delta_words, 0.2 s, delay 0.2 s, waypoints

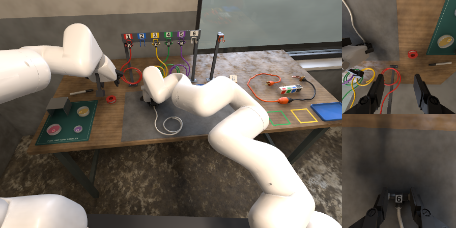R -93 674 717, -6 92 38, 99 0 15, 39. L -261 468 619, 1 91 41, -100 4 -7, 54. Camera 704, 0 73 68, 100 0 0

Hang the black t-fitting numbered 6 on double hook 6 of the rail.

R up 15 tipaway 0 close 10 L right 0
